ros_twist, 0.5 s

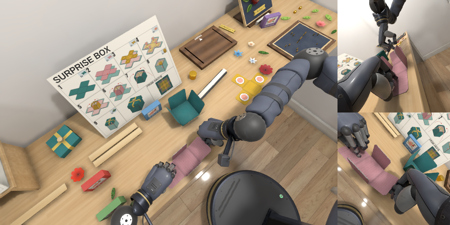R 460 -49 44, -21 5 -98, 98 5 -21, 0, tips 21 44 80, 18 45 124, 6 44 75, -10 40 66, -22 39 59. L 509 111 10, -3 -50 -86, 6 86 -50, 0, tips 21 -44 81, 17 -50 125, 6 -43 75, -10 -40 66, -23 -39 60. Base. Camera 462 134 653, 29 -30 -91, -80 -59 -6

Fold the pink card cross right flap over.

right_twist: {linear: {x: 0.021, y: 0.105, z: 0.039}, angular: {x: 0.31, y: -0.44, z: -0.07}}
right_gripper: {position: 0.000}
right_thumb: {thumb_x: 0.000, thumb_y: 0.000, thumb_z: 0.000}
right_index: {index_x: -0.001, index_y: 0.004, index_z: 0.001}
right_middle: {middle_x: 0.000, middle_y: 0.000, middle_z: 0.000}
right_ring: {ring_x: 0.000, ring_y: 0.000, ring_z: 0.000}
right_little: {little_x: 0.000, little_y: 0.000, little_z: 0.000}
left_twist: {linear: {x: 0.000, y: 0.000, z: 0.000}, angular: {x: 0.00, y: 0.00, z: 0.00}}
left_gripper: {position: 0.000}
left_thumb: {thumb_x: 0.000, thumb_y: 0.000, thumb_z: 0.000}
left_index: {index_x: 0.000, index_y: 0.000, index_z: 0.000}
left_middle: {middle_x: 0.000, middle_y: 0.000, middle_z: 0.000}
left_ring: {ring_x: 0.000, ring_y: 0.000, ring_z: 0.000}
left_little: {little_x: 0.000, little_y: 0.000, little_z: 0.000}
cmd_vel: {linear: {x: 0.000, y: 0.000}, angular: {z: 0.000}}
